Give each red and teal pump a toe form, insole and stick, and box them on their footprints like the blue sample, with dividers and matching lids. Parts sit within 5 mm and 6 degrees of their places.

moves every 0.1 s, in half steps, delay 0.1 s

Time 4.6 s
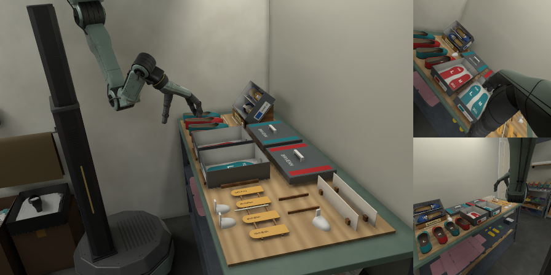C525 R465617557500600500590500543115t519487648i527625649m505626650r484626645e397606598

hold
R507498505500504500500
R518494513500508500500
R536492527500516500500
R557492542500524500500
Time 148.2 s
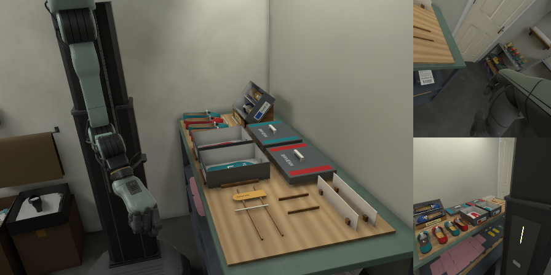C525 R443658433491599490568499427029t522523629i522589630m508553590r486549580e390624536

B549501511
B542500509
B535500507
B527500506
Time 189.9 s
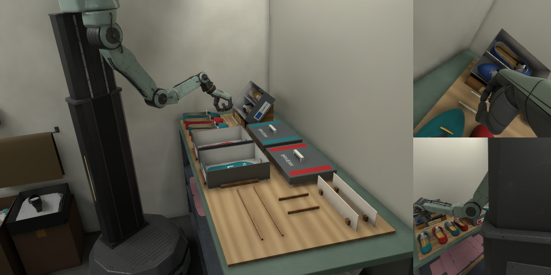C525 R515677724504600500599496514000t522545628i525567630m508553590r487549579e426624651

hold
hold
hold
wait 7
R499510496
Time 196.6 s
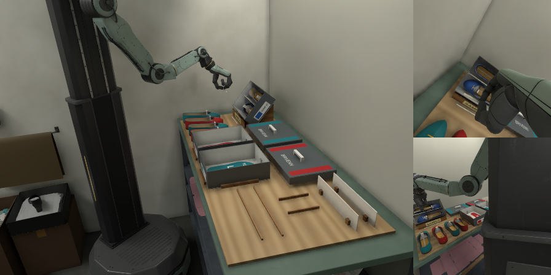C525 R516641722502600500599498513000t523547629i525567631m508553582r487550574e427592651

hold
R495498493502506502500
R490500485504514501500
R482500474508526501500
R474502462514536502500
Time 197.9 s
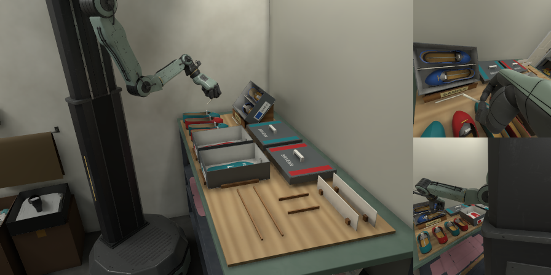C525 R497647697520595525572503431000t523547629i525567631m508553582r487550574e407604633

R453520444514560486500
R453522444512560484500
R456524448507558483500
R459530454505554483500
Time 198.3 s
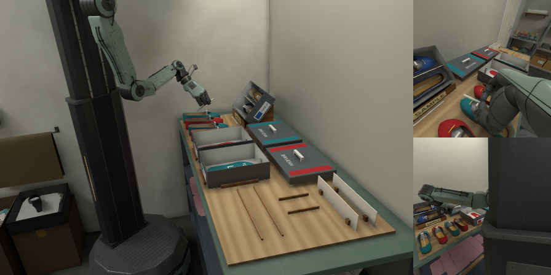C525 R489650687539589523540505409000t522547629i525567631m508553582r487550574e402606629

R469542466504540487500
R481556479501526494500
R490556489500514498500
R497544496
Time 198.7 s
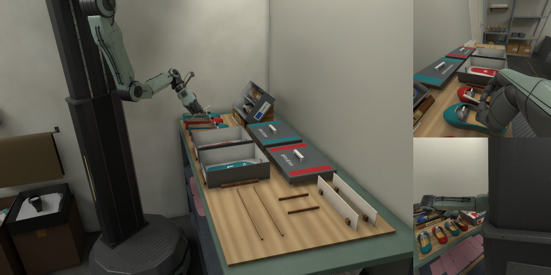C525 R482661678554584510509506401000t522547629i525567631m508553582r487550574e401606629

R500526498
hold
hold
hold
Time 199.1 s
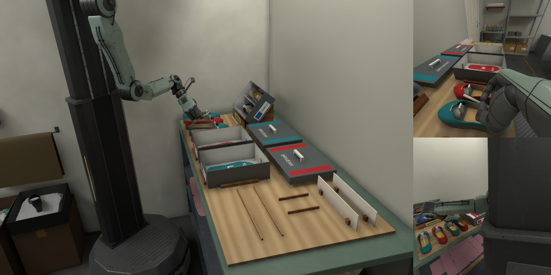C525 R482666678554584510509506401000t522547629i525567631m508553582r487550574e401606630

hold
R498508502504502497500
R498518502505504495500
R498530500503502495500
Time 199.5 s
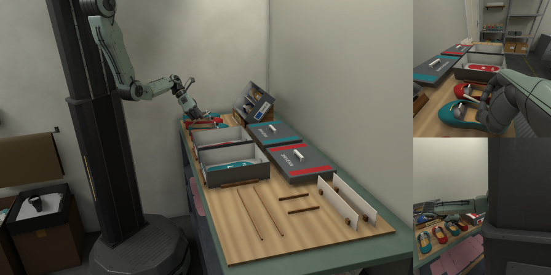C525 R482666678555583510508507401000t522547629i525567631m508553582r487550574e401606630

R498538500
R500538500
R500532500
R500524500500500500500
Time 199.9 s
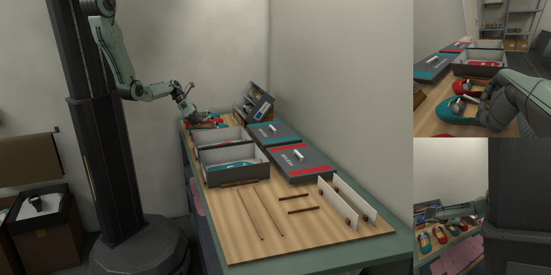C525 R482674678557582511507508401000t522547629i525567631m508553582r487550574e401606631

R500516500
hold
hold
hold
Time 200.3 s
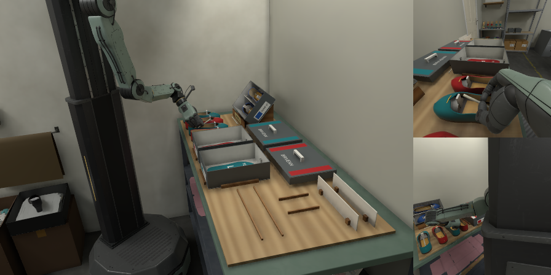C525 R482677678556582510507508401000t522547629i525567631m508553582r487549573e402605632

hold
Rt500501500i500499500
Rt500499500i500501500
hold
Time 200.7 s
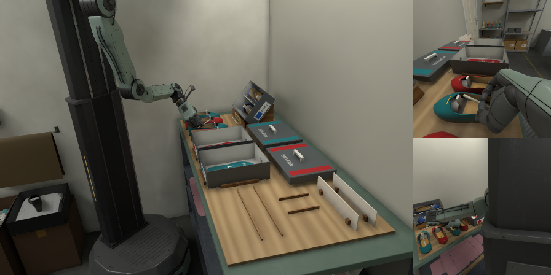C525 R482677678556582511507508401000t522547629i525567631m508553582r487549573e402605632

Rt500498500i500502500
Rt500498500
Rt500497500i499503500
Rt500494500i499506500m500500502r500499502
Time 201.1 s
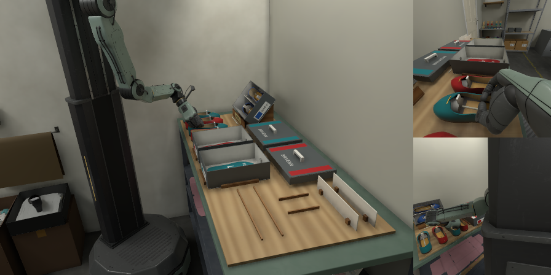C525 R482678678557582511507508401000t522545629i525569631m508553582r487550573e402605632

Rt500492500i499508500m500500505r500499504
Rm500500505r500500503
Rm500500504r500500503
Ri500500499r500500504
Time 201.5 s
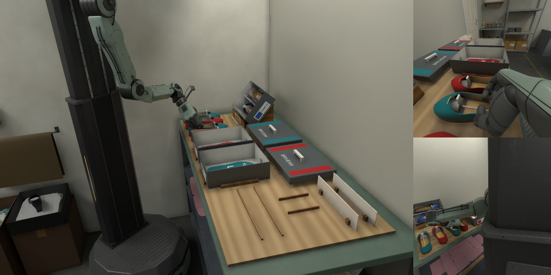C525 R482677678557582511507508401008t522537629i524576631m508552587r487549577e402605632

R498498498m500500502r500500504
R498482498r500500504
R500466500
R500458500r500500499
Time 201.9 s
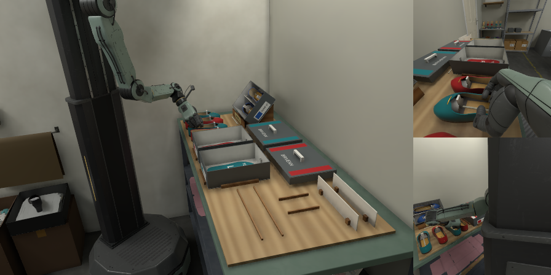C525 R482676678556582511507508401009t522536629i524576630m508552589r487548581e402606631

R500460500
R500476500
hold
hold
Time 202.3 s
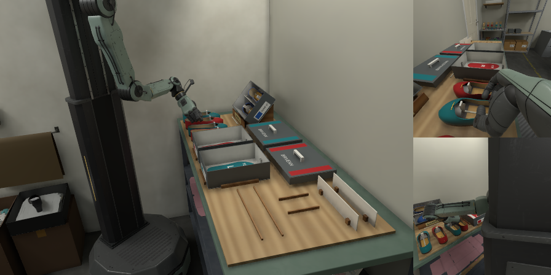C525 R482668678556582511507508401009t522536629i524576630m508552589r487549580e401606629

Ri500501501
Rt500497505i499504506m500500505
Rt500484515i500520517m498506526
Rt500468519i503536518m498534551
Rt501461512i505536510m501563550
